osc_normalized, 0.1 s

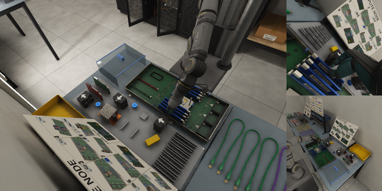R 489 114 53, 6 -11 -99, 100 -3 7, 3, tips 12 28 104, 13 50 106, 6 38 53. Base. Camera 823 269 684, -42 -40 -81, -63 77 -5

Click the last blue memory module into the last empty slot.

[-0.007, 0.006, 0.015, 0.060, 0.039, 0.016, 0.95, 0.000, 0.000, 0.000, 0.000, 0.000, 0.000, 0.000, 0.001, 0.011, 0.000, 0.000, 0.000]
